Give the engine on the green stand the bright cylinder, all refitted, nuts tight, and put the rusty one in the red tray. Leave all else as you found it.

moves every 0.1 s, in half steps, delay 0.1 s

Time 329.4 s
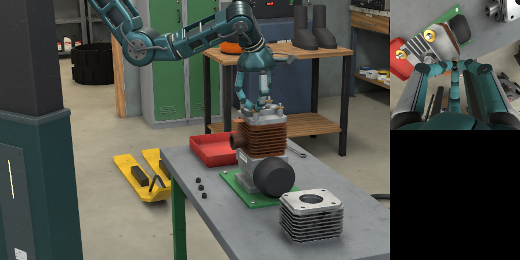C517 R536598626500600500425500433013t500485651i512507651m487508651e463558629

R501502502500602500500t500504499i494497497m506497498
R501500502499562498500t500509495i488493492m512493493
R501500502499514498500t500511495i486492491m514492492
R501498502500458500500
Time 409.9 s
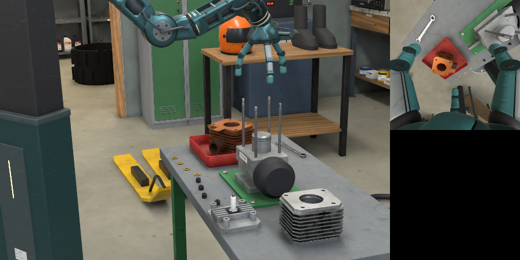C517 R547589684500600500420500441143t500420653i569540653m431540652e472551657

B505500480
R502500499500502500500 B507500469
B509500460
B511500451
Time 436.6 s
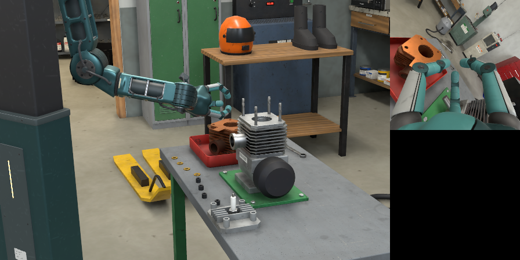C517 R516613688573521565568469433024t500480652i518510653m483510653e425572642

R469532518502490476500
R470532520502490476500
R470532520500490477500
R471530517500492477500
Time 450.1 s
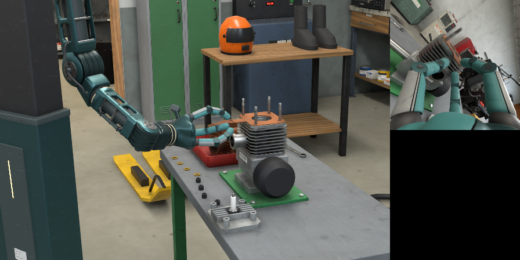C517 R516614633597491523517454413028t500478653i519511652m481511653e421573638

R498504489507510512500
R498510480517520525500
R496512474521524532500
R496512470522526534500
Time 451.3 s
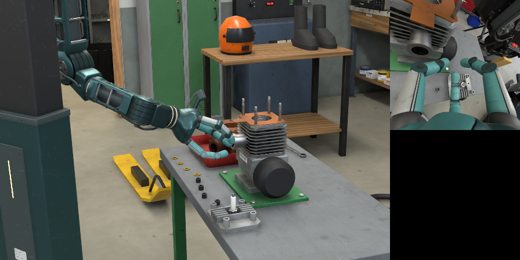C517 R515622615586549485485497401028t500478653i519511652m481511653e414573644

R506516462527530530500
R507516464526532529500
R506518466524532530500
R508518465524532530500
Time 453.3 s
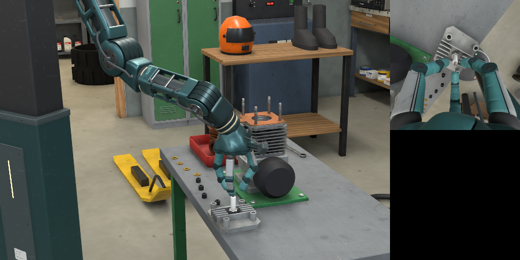C517 R518639587500600500404500472028t500478653i519511652m481511653e450562618

R500528500
R500528500
R500526500
R500522500
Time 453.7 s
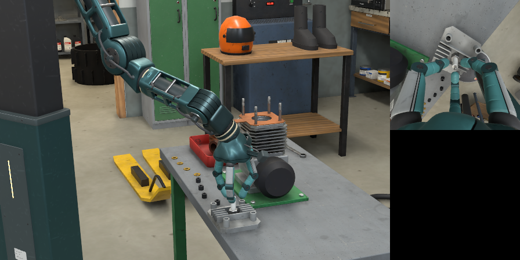C517 R518645587500600500404500472028t500478653i519511652m481511653e452561617

R498514501
hold
hold
Rt500504500i498499500m503498500
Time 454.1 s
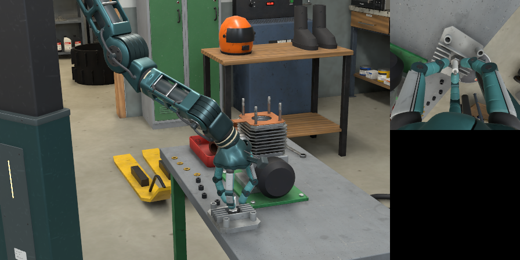C517 R518648587500600500404500472028t500478653i519511652m481511653e453560616

Rt500506500i496498500m505497500
Rt500506500
Rt500506500i496498500m505497500
Rt500506500i496498500m505497500
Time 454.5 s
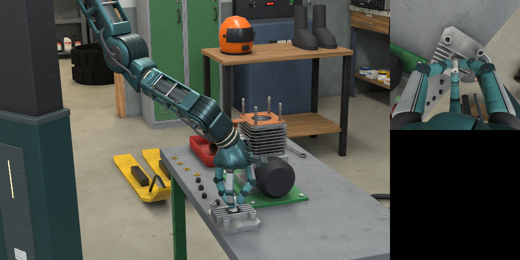C517 R518648587500600500404500472018t500484653i516509652m486508653e453560616

Rt500506500i496498500m505497500
Rt500501499i496498500m505497499
Ri496498500m501499499
Rt500510495i491495495m511494494
Rt500526486i474485480m528484479
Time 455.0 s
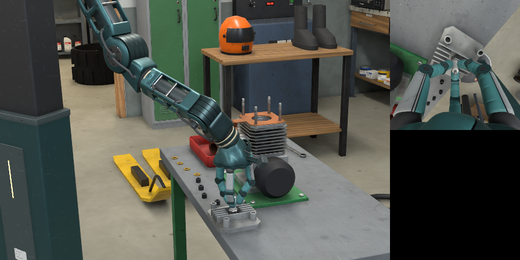C517 R518648587500600500404500472011t500486653i512507653m489507653e453560616

Rt500531480i468481471m535480469
Rm534480470
Rt500529481
hold
hold
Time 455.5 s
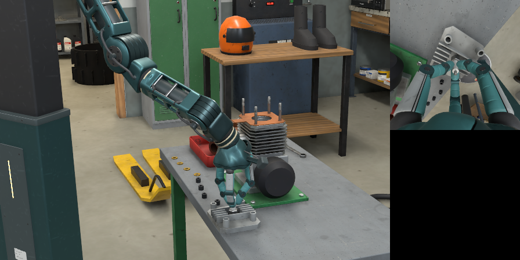C517 R518649587500600500404500472006t500489652i511506652m491505652e453560616

hold
hold
R502496499
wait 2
R500482500
R500464500
R500454500
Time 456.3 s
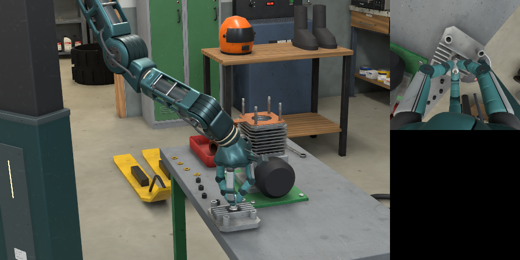C517 R518646587500600500404500472006t500489652i511506652m491505652e453560616

R502446503t500530479i467480469m535479468
R509430504500498500500t500533476i463478464m538478463
R514414508t500536472i461477458m540476457
R518406510t500537470i459476455m542476454
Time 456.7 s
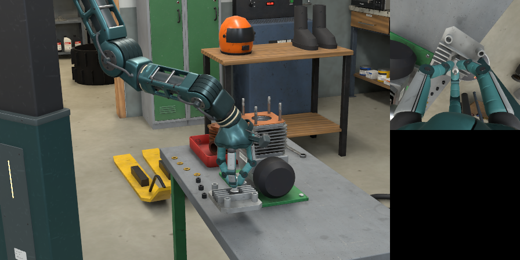C517 R519633587500600500404500471006t500489652i511506652m491505652e449563619

R517404513
R520402514t500537471
R519404517
R521404520
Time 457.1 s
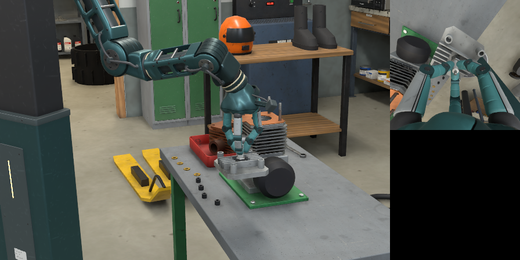C517 R524613590500600500404500471006t500490652i511506652m491505652e450563620

R521406525
R523408531500502500500
R521410536
R523418547500502500500
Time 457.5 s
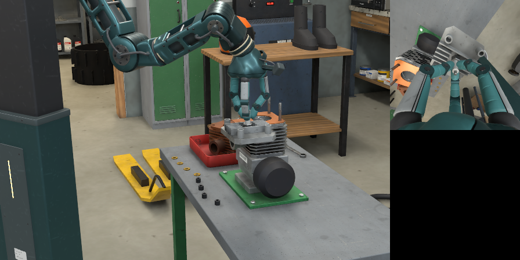C517 R528593596500600500404500472006t500490652i511506652m491505652e456560620

R525428559
R526446573501502502500
R526464584
R523480591500500500500
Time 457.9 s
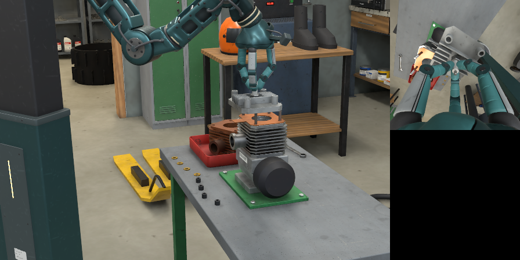C517 R534579610500600500404500473006t500490652i511506652m491505652e463556624

R522490594
R521500592
R519504588
R514508571
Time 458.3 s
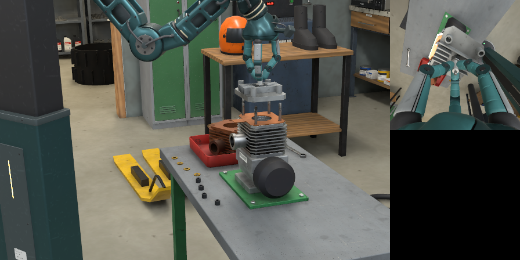C517 R539579631500600500404500473006t500490652i511506652m491505652e467556633

R510508550
R505504525
R501496506502500499500
hold
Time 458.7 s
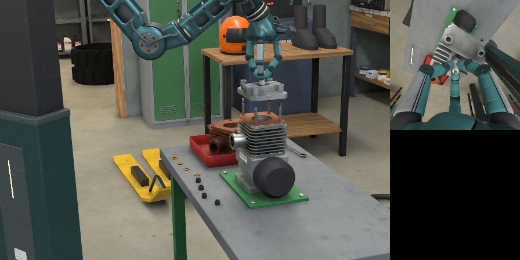C517 R541581640500600500404500473006t500490652i511506652m491505652e467556639

hold
hold
Ri459475454
R497498502
hold
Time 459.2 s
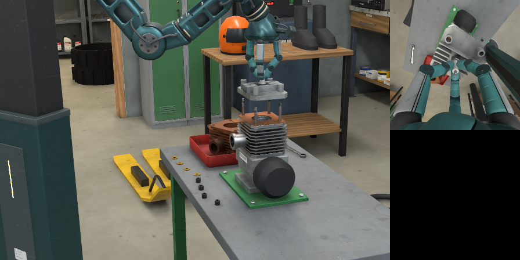C517 R541580640500600501404500473006t500490652i511506652m491505652e467556639

hold
hold
R498506501499500498500
R498516501501498497500
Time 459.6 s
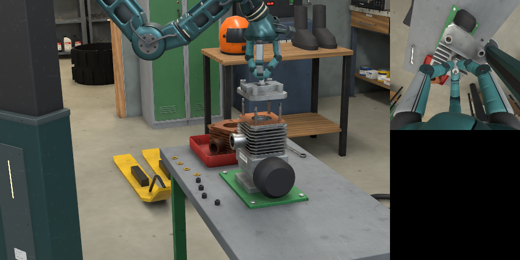C517 R541581640500600501404500473006t500490652i511506652m491505652e467556639

R498518501501498497500
R500514500
R499512498
R499510498
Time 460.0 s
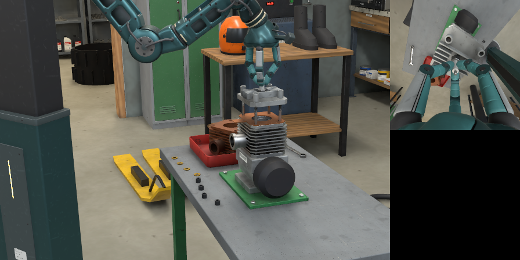C517 R541585640502600501404502472006t500490652i511506652m491505652e465558639

R497504499
R498498501t500536472i459475454
Ri459475454m541475455
Ri459475454
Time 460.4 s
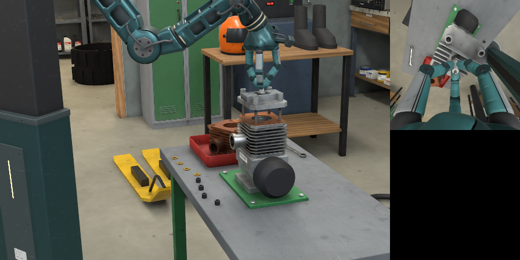C517 R541587640502600501404502472006t500490652i511506652m491505652e464558639

R500498500i459475454
R500508500i459475454
R497518499i459475453
R497524499i459475453
R498526501i459475453
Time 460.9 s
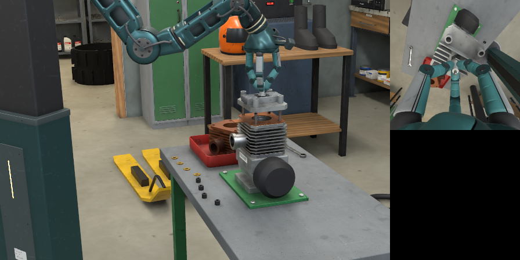C517 R541589640502600501404502472006t500490652i511506652m491505652e463559639

R498524501i459475453m541475455
R500520500i459475453m541475455
R499516498i459475453m541475455
R497512499t500529481i466479468m534479469
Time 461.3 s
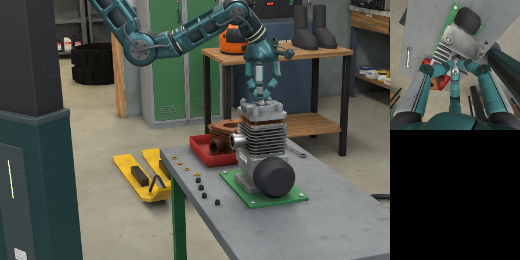C517 R541595640501600501404502472006t500490652i510506652m491505652e461560639

R498506501t500511495i486491492m513492492
Rt500499500i500500501m499500500
Ri501500500
Rt500499499i501501499m499501499
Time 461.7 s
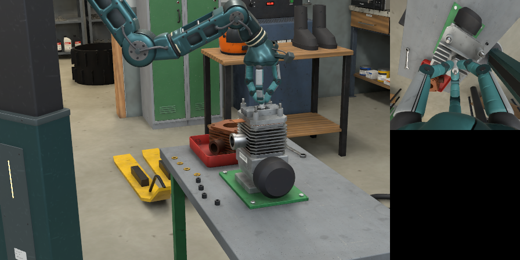C517 R541597640502600501404502472008t500488653i512507653m490506653e461561639

Rt500499499i501501499m499501499
Rt500495499i504502499m495503499
Rt500490500i509505500m491505500
hold
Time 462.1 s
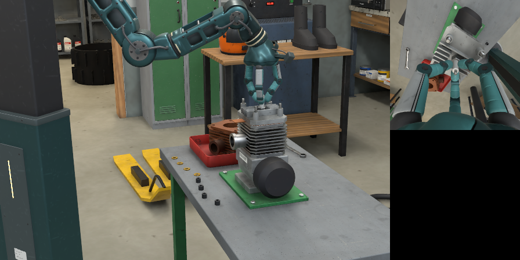C517 R541597640502600501404502472014t500485652i514508652m487507652e461561639

Ri504502501
Rt500499500
hold
hold
R499486498
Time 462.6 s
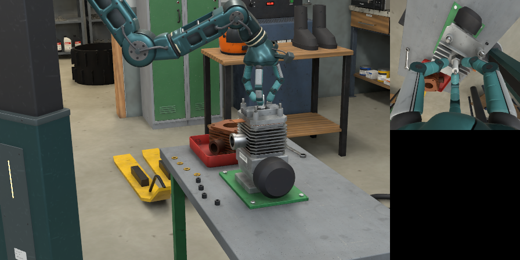C517 R541597640502600501404502472031t500477652i521512653m480512652e461561639

R496476500
R482476501
R468482500
R465490500
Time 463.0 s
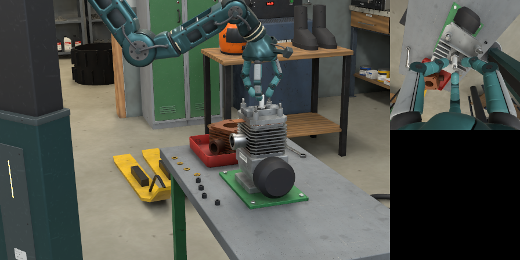C517 R539593640502600501404502472031t500477652i521512653m479512652e460561639

R472496500
R484500500t500501500
R495500499
hold
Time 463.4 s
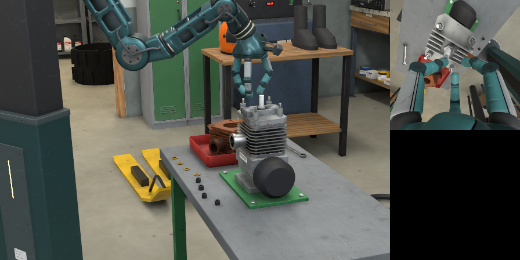C517 R533592640502600501404502472031t500476653i521512653m479512652e456563639

hold
Rt500499500
Rt500491503i508504503m492504503
Rt500473505i524514505m476514505
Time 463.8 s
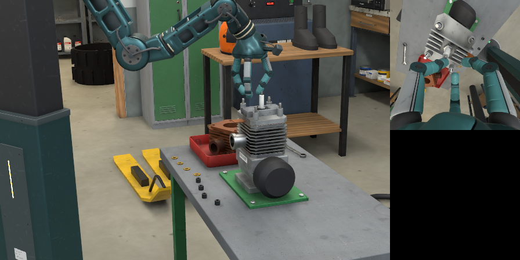C517 R533592640502600501404502472032t500476653i521512653m479512652e456563639

Rt500453503i541524502m459524503
Rt500454497i543525496m457525497
Rt500468494
hold
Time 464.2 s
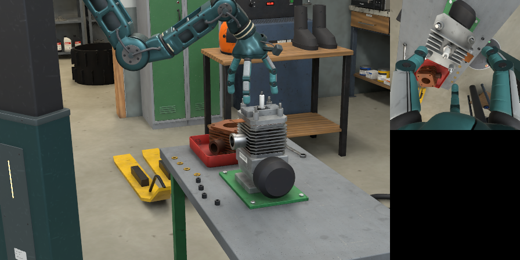C517 R533592640502600501404502472132t500425655i564537655m436537656e456563639

Rm495503498
hold
Rt500499500
hold
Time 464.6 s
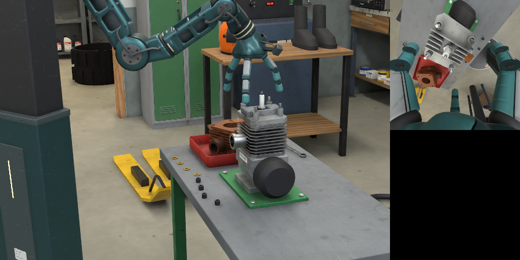C517 R533592640502600501404502472148t500416652i572542652m427542653e456563639

R500496500
R498482501
R496468505500498500500
R488480514500490500500
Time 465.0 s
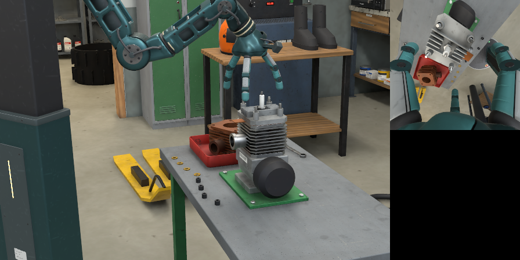C517 R533589640502600501404502472148t500415652i572542652m427542653e457563639

R479500524500484500500
R473516530500482500500
R471522533500482500500t500504500i497498500m502499500
R469524534500484500500t500509500i492496500m507496500
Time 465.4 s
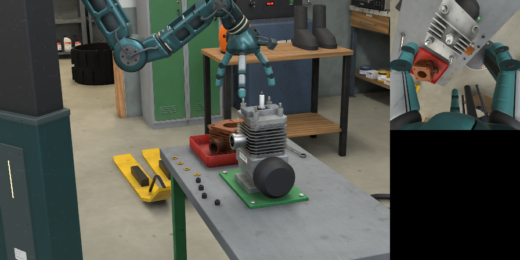C517 R529590646502600501408502461148t500416652i572542652m427542653e454564640

R469526534500486500500t500512500i489494500m510494500
R470526532501486502500t500510500i490494500m509495500
R470526532501484502500t500507500i490494500m509495499
R470528532501484502500t500505500i490494500m509495500
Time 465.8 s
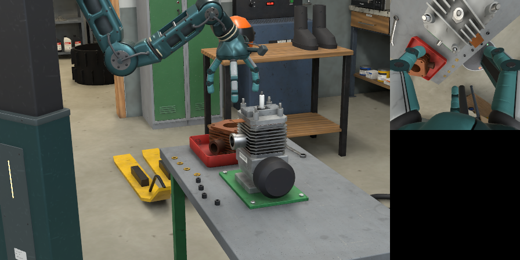C517 R522595653501600501413502451124t500429653i560535653m439535653e447567643

R471528533502486499500t500505500i490494500m509495500
R473528532502488499500t500506500i490494500m510494500
R472528531501486502500t500508500i490494500m510494500
R472530531501486502500t500508500i490494500m510494500
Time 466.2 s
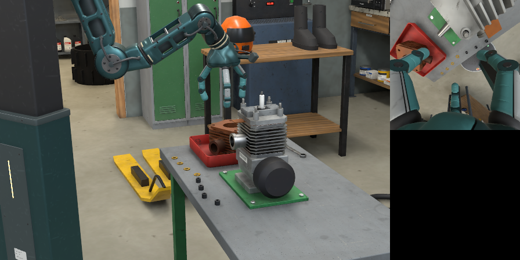C517 R515602660501600502419502442100t500437653i547527653m450529653e440569644

R472530531501486502500t500509500i490494496m510494499
R472530531501486502500t500509500i490494491m510494494
R472530531502486499500t500509499i489494486m510494489
R471532529502486499500t500509499i490494488m511494486
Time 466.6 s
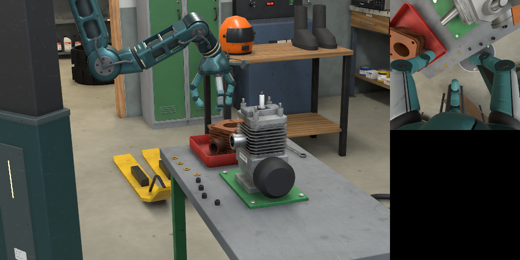C517 R509608667500600502426501433072t500448653i533519646m464521649e435571645

R472532528501486502500t500512493i491495493m510494490
R473532530501486502500t500512490i496497498m510494495
R473532530501486502500t500512486i496498499m503499498
R473534530501486502500t500511490i497498499m503498499
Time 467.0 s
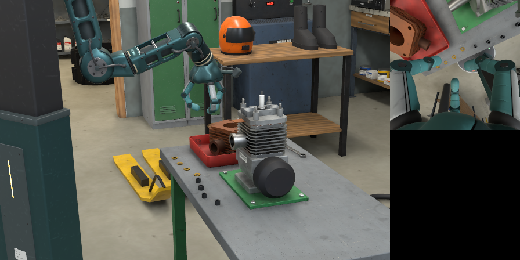C517 R503615674499600503433501425045t500463644i524514637m476514637e429572645

R474534527502486499500t500509495i497499500
R474534527502486499500t500506499m502499500
R473534530500486500500t500496503i496498498m504498498
R475534529500486500500t500504498i486492491m514492491
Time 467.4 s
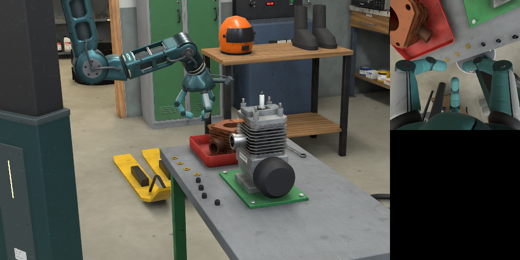C517 R497623680499600503442502419034t500474637i521512637m478513636e425572645

R474534527501486502500t500503499i501500500m500500501
R475534529501486502500m496502503
R475534529502486499500
R474536527502486499500i503502502
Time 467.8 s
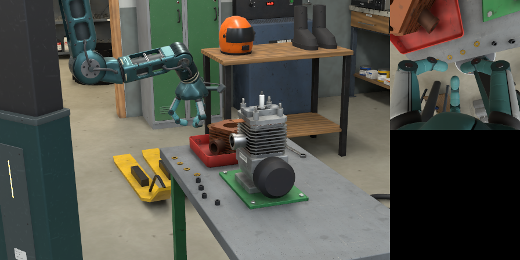C517 R491631686498600503451501413029t500476636i519511635m481511636e423573645

R474536527500486500500
R475536529500486500500
R477536528500486500500
R478536527499486498500
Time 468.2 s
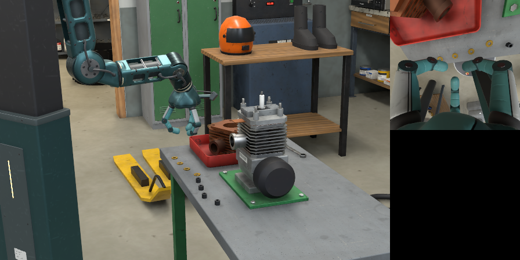C517 R486639692498600502461501408032t500476637i521512636m479512636e422573645

R479536528499486498500
R479538528500486500500
R478538527500486500500
R480538526499486498500
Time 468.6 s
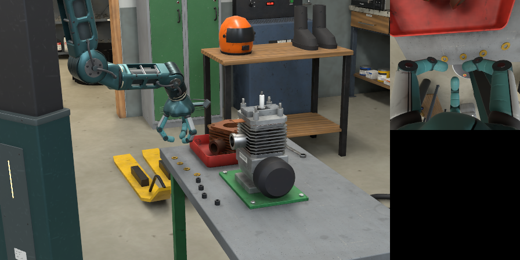C517 R481647698498600501471501404032t500476637i521512637m479512636e423573646

R483540526499486498500
R485538525499488498500
R489532520499490498500
R493518511
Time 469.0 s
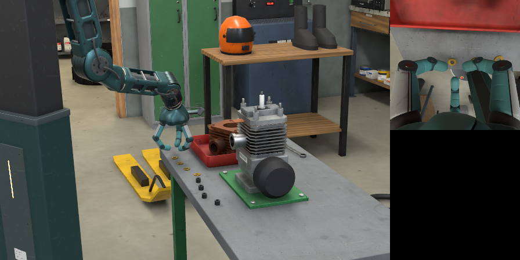C517 R477656704500600499481499402032t500476637i521512637m479512636e426572649

R498504504502498499500
hold
hold
hold
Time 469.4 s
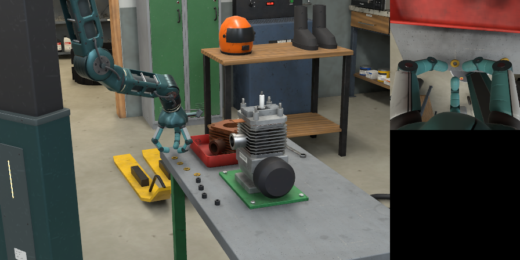C517 R477657705500600500482500402032t500476637i521512637m479512636e426572650

R500500500
hold
R502502499
hold
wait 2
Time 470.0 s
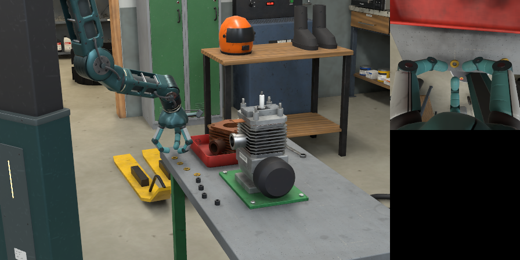C517 R477657704500600500482500402032t500476637i521512637m479512636e426572650

R499514503
R499526503
R499528503
R500524500
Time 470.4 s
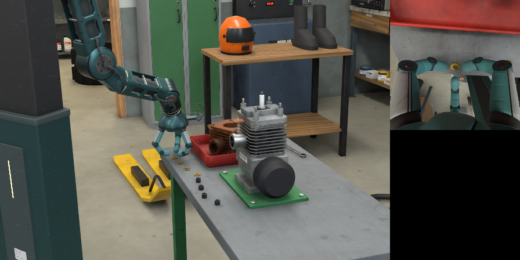C517 R477661705500600500482500402032t500476637i521512637m479512636e428572651

R500514500
hold
hold
Rt500503500i498499500m502499500
Rt500506500i496498500m504498500
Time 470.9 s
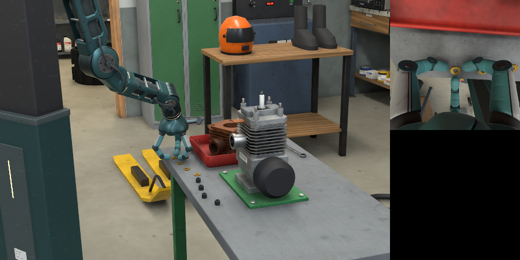C517 R477663705500600500482500402032t500476636i521512636m479512636e430571653

Ri496498500m504498500
Rt500504500i496498500m504498500
Rt500503500i496498500m504498500
Rt500503500i496498500m504498500
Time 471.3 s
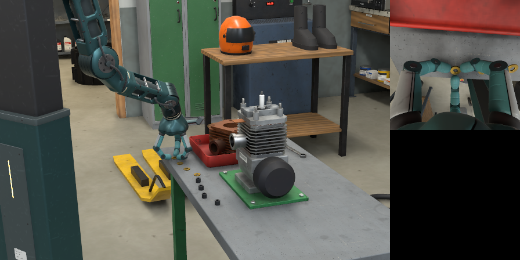C517 R477663705500600500482500402021t500482636i516509636m484509636e429571653

Rt500503500i496498500m504498500
Rt500504500i496498500m504498500
Rt500500499i499499499m501499499
Rt500501498i496498497m504498497
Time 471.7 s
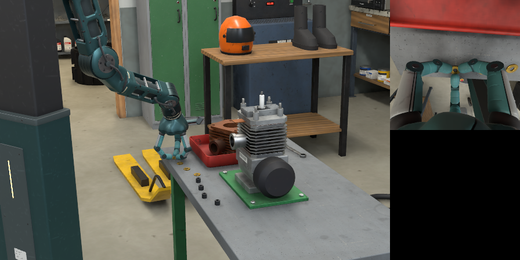C517 R477663705500600500482500402015t500485637i514508637m486508637e429571653

Rt500502497i495497496m505497496
Rt500502499
Ri496498497m504498497
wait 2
R500490500
R502480499
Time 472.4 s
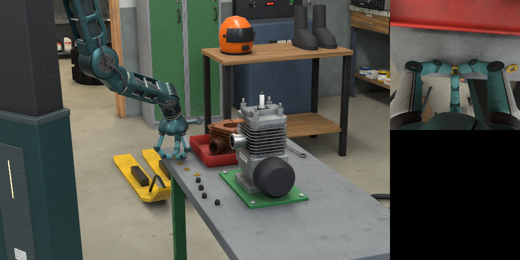C517 R477663705500600500482500402015t500484636i514508636m486508636e429571653

R503474498
R508472493500502500500
R518462483501508502500
R530450473501512502500
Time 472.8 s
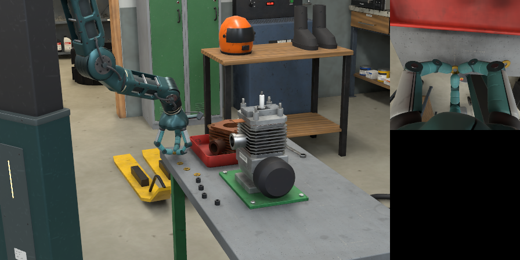C517 R478658704500600500482500402015t500484636i514508636m486508636e427572651

R542438464501516502500
R548432456499518503500
R550430450499518503500
R552430451498520501500
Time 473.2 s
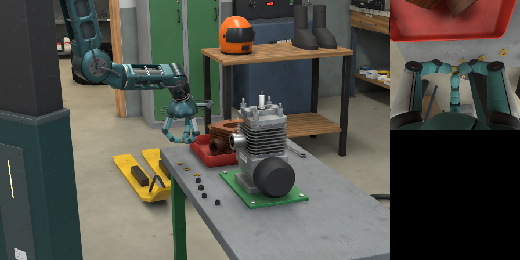C517 R486645696499600501470501404015t500484636i514508636m486508636e426572647

R552432451498520501500
R551432449497518499500
R550432447497518499500
R550432447497518499500
